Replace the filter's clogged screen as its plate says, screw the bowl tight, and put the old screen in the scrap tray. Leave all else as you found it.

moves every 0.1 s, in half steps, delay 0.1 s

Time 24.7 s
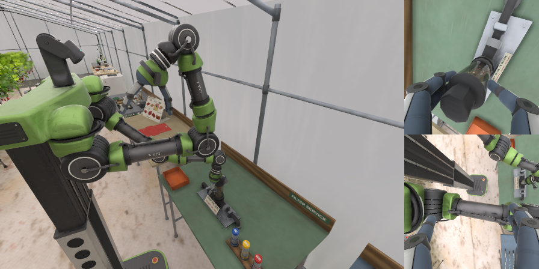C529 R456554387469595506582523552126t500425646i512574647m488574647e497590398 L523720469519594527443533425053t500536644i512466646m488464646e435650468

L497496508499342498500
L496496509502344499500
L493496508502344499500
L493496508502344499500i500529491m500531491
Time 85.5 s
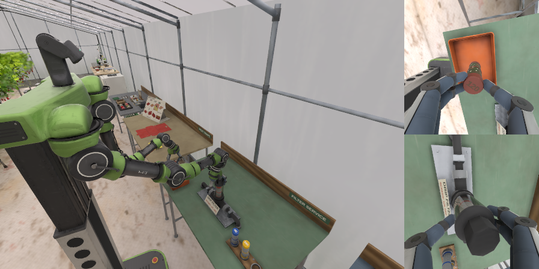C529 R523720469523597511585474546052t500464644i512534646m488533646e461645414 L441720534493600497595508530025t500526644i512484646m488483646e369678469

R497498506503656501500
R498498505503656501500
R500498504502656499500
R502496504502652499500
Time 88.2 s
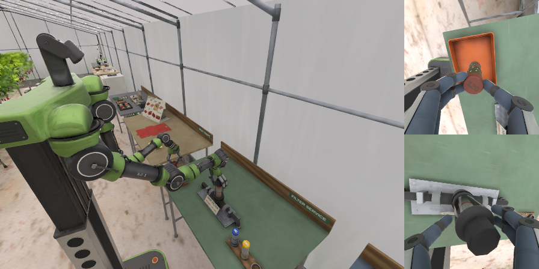C529 R523720470521597484576474440070t500456645i512543647m488544647e460648411 L441721535493600497595508530025t500526644i512484646m488483646e369678469

R496498493498344501500
R499498494498344501500m500499500
R497498495499346503500
R499498494499346503500
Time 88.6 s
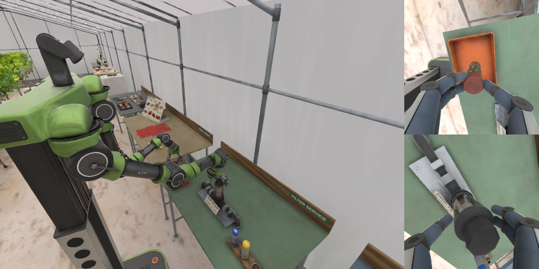C529 R523720470526596506594473521069t500457646i512543647m488543647e461646413 L441721535493600497595508530025t500526644i512484646m488483646e369678469

R499498494498344501500
R500496496500344500500
R500498496500344500500
R500498496498344501500
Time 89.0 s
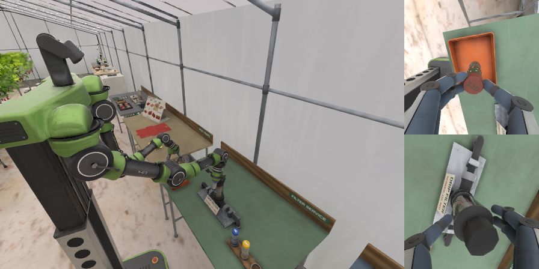C529 R523720470512596524543474586069t500457646i512543647m488543647e461645414 L441721535493600497595508530025t500526644i512484646m488483646e369678469

R500498496497344499500 Lm500530485
R501498497499344498500
R502498499499344498500
R502498499500344500500
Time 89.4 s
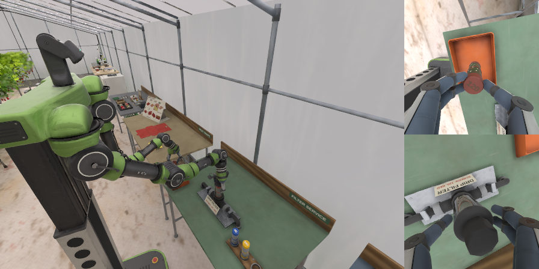C529 R523720470489597524460474588069t500457646i512543647m488543647e459647413 L441721535493600497595508530025t500526644i512485646m488483646e369678469

R500498500499346498500
R499498498499346498500
R500498500501350497500
R500498500502366499500
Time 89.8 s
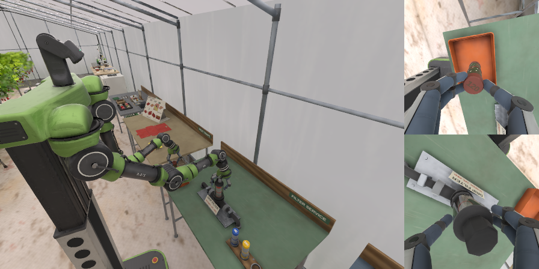C529 R523720470474596506407474524069t500457646i512543647m488543647e458649412 L441721535493600497595508530025t500526644i512485646m488483646e369678469

R500498500502392499500
R499498498502432499500
hold
hold
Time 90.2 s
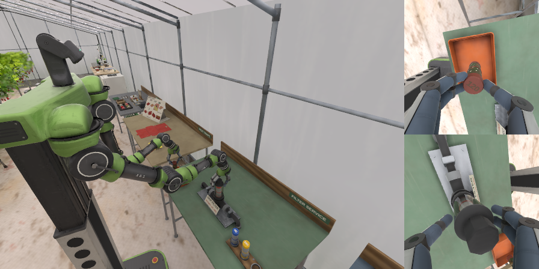C529 R523720470476597490412474461069t500457646i512543647m488543647e457650411 L441721535493600497595508530025t500526644i512485646m488483646e369678469

R498498496500498500500
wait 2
Rt500505500i500495500m500495500
R499498498500502500500
R498498496500504500500t500505500i500495500
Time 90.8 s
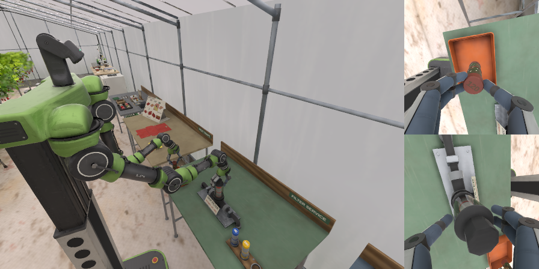C529 R523720470477597489413474457068t500457646i512543647m488542647e457651410 L441721535493600497595508530025t500526644i512485646m488483646e369678469

Rt500505500i500495500m500495500
R498498496500504500500t500499500i500495500m500495500
R498498496500508500500t500499500i500495500m500495500
R498498496500526500500i500495500m500495500
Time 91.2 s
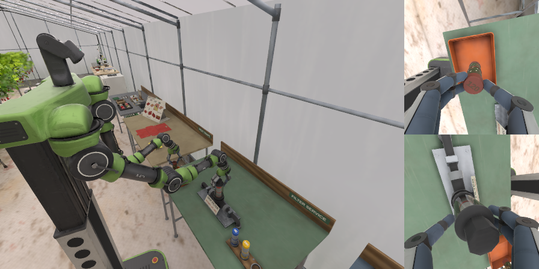C529 R523720470476597489413474459059t500461646i512537647m488537647e457651410 L441721535493600497595508530025t500526644i512485646m488483646e369678469

R499498494500552500500t500509499i500495499m500495499
R499498494500590500500t500525494i500484496m500483496
R499498494500624500500t500538487i500474493m500473492
R496498493500644500500t500541484i500471491m500470490
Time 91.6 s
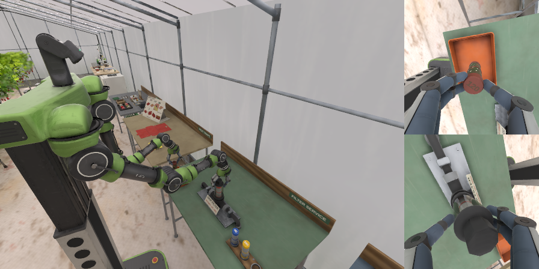C529 R523720470474596495405474481055t500461646i512534646m488534647e457650411 L441721534493600497595508530025t500526644i512485646m488483646e369678469

R496498493499654498500t500541484i500469490m500468489
R494498494499656498500t500540485
R493496495500656500500t500539485
R493496495500656500500
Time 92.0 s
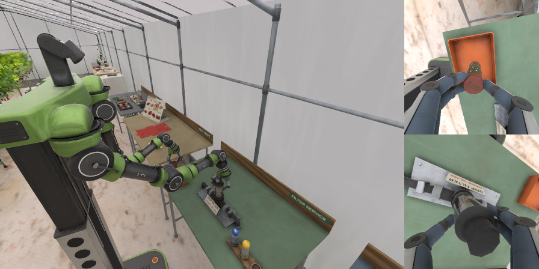C529 R523720470480597516423474558053t500464645i512533646m488534646e458649412 L441721534492600497595508530025t500526644i512485646m488483646e369678469

R492496497499656503500
R492498497499656503500
R492496497501656502500
R491496500501654502500
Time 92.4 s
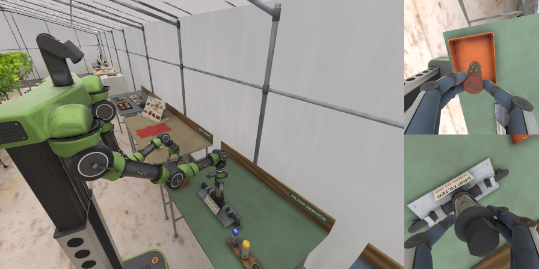C529 R523720470500597526497474597053t500464645i512533646m488534646e460646414 L441721534493600497595508530025t500526644i512485646m488483646e369678469

R492496502501654502500
R494496501501656502500
R495496503501656502500
R495496503503656501500
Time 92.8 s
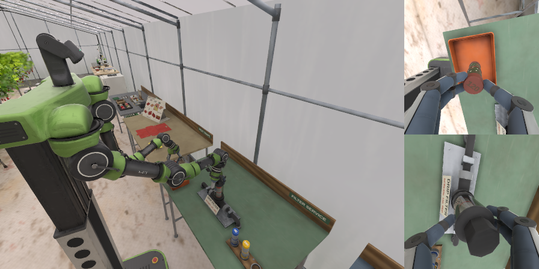C529 R523721470520597516573474564053t500464645i512533646m488534646e461645414 L441721534493600497595508530025t500526644i512485646m488483646e369678469

R496496505503656501500
R497496504502656499500
R499496503502656499500
R499496503502656499500
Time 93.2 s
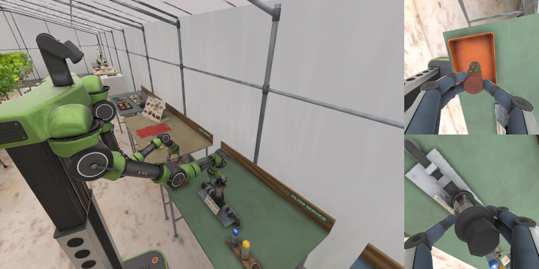C529 R522721470525597495595474484053t500464645i512533646m488534646e461646413 L441721534493600497595508530025t500526644i512485646m488483646e369678469

R501496502502652499500
R501496502502634499500
R500496500502608499500
R498496501502568499500
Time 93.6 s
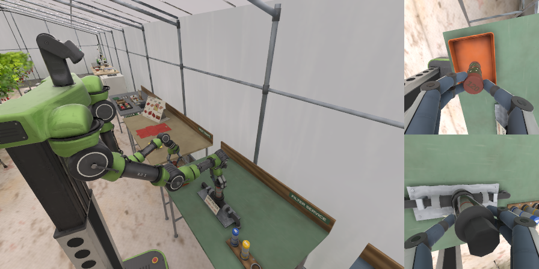C529 R523721470513597477550474417053t500464645i512533646m488534646e460648411 L441721535493600497595508530025t500526644i512485646m488483646e369678469

hold
R497496499
R497496499500502500500
hold
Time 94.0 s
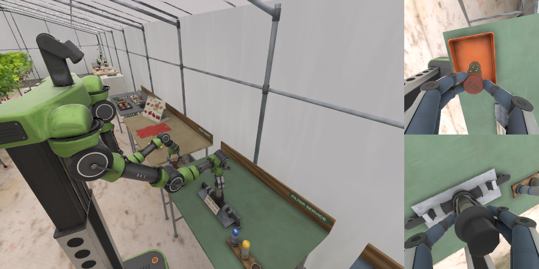C529 R523721470506597475523475406053t500464645i512533646m488534646e459649410 L441720534493600497595508530025t500526644i512485646m488483646e369678469

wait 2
Rt500521495i500483496m500483496
R497496499500496500500t500501500i500499500m500499500
Rt500499500i500501500m500501500
R496496497500490500500t500497500i500502500m500502500
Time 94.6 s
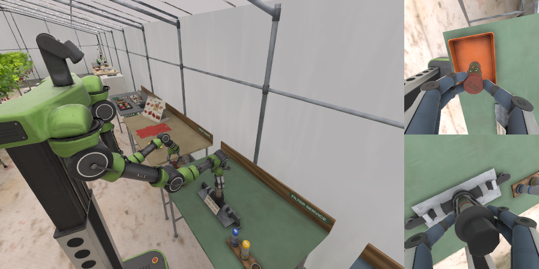C529 R523721470506597475522475406054t500463645i512534646m488535646e459649410 L441721534493600497595508530025t500526644i512485646m488483646e369678469

R496498497500470500500t500497500i500503500m500502500
R495498496500444500500t500493500i500507500m500506500
R495498496499406498500t500495500i500507500m500507500
R494498494499376498500t500497501i500505500m500505500
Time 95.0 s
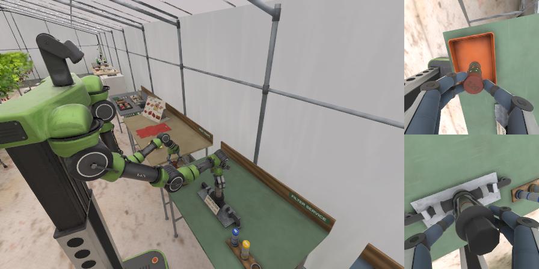C529 R523720470509597476535475410062t500459645i512538646m488538647e459649411 L441721535493600497595508530025t500526644i512485646m488483646e369678469

R494498494500354500500i500502500m500502500
R494498492498348501500
R494500492499346503500
R496498493499346503500
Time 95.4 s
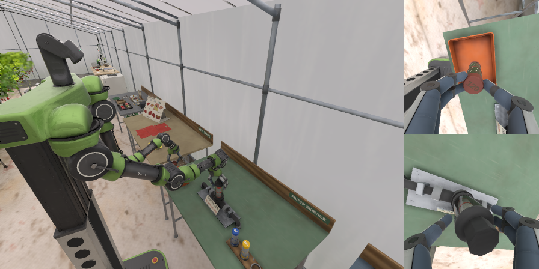C529 R523720470524596489587473458070t500456646i512543646m488543647e461647412 L441721535493600497595508530025t500526644i512485646m488483646e369678469

R497498495499344503500
R499498494500344500500
R497498495500344500500
R499498494500344500500
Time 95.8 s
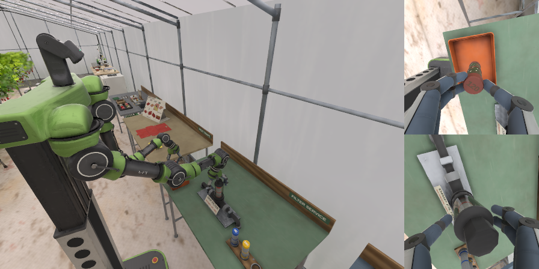C529 R523721470524597511587474541070t500456646i512543646m488543647e462645414 L441721535493600497595508530025t500526644i512485646m488483646e369678469

R499498494498344501500
R500498496498344501500
R500498496497344499500
R501498497499344498500
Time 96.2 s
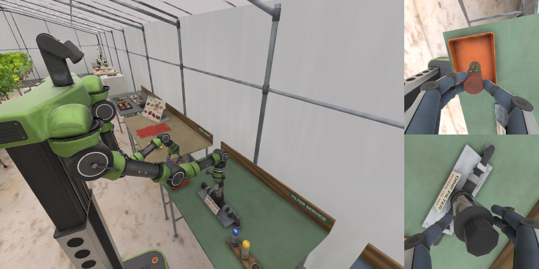C529 R523721470506596526523474594070t500456646i512543646m488543647e461645414 L441721535493600497595508530025t500526644i512485646m488483646e369678469

R501498497499344498500
R501498497500346500500
R502496499499346498500
R502498499499346498500
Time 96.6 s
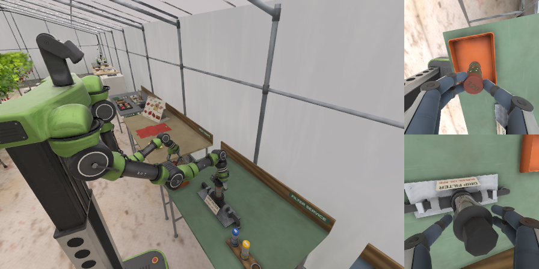C529 R523721470484596521442474577070t500456646i512543646m488543647e459647413 L441721535493600497595508530025t500526644i512485646m488483646e369678469

R500498500499344498500
R500498500499348498500
R500498500502366499500
R499498498502392499500
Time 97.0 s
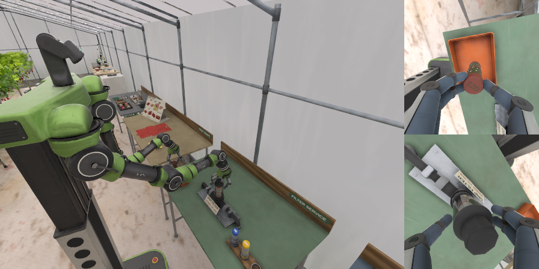C529 R523720470474596501404474503070t500456646i512543646m488543647e458649412 L441721535493600497595508530025t500526644i512485646m488483646e369678469

R499498498502432499500
hold
hold
hold
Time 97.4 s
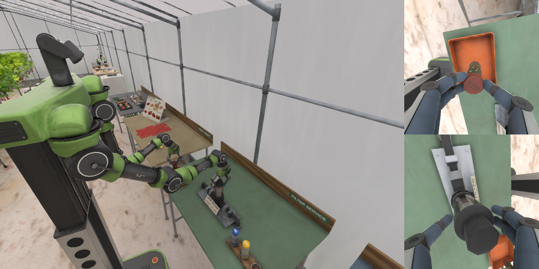C529 R523720470477597489413474458070t500456646i512543646m488543647e457650411 L441721535493600497595508530025t500526644i512485646m488483646e369678469

hold
Rt500504500i500496500m500496500
R498498496500502500500t500505500i500495500m500495500
R498498496500504500500i500495500m500495500
Rt500505500i500495500m500495500
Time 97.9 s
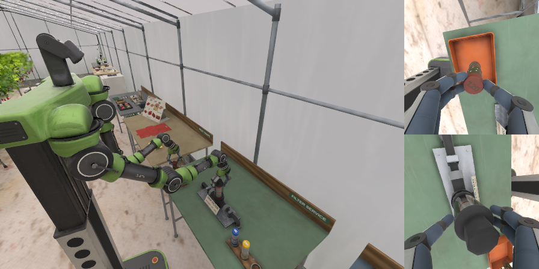C529 R523721470477597489413474457063t500459646i512540646m488540647e457651410 L441721535493600497595508530025t500526644i512485646m488483646e369678469

R498498496500504500500t500500499i500495500m500495500
R498498496500508500500i500495500m500495500
R498498496500526500500t500499500i500495500m500495500
R499498494500552500500i500500501m500495500
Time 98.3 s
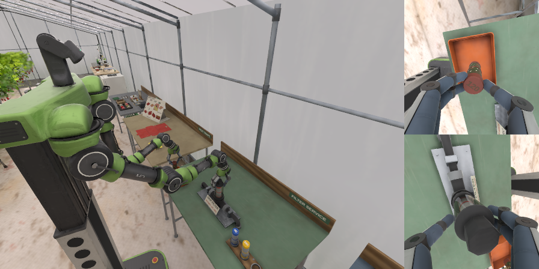C529 R523721470476597489412474461059t500459645i512535647m488535647e457650411 L441721535493600497595508530025t500526644i512485646m488483646e369678469

R499498494500590500500t500508499i500495499m500495499
R499500494500622500500t500525495i500484497m500484497
R499500494500642500500t500538487i500472492m500473492
R497498495499650498500t500540485i500471491m500470490
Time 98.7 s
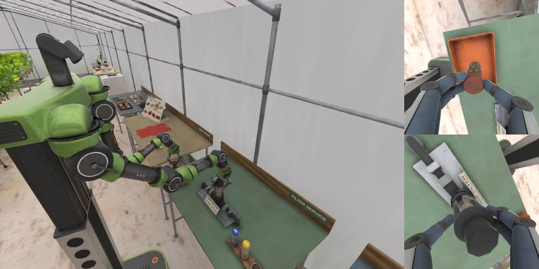C529 R523721470474596503404474509054t500462645i512533646m488533647e457650411 L441721535493600497595508530025t500526644i512485646m488483646e369678469

R494498494499654498500t500540485i500469490m500467489
R493496495499654498500
R494496497500656500500
R494498497500654500500
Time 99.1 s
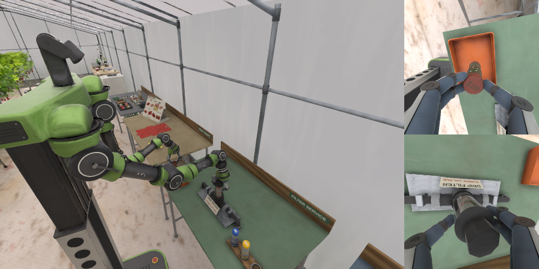C529 R523721470486597522445474579053t500463644i512532646m488533646e458648412 L441721534493600497595508530025t500526644i512485646m488483646e369678469

R494498497501654502500
R493498499501654502500
R493496499501654502500
R494496501501654502500
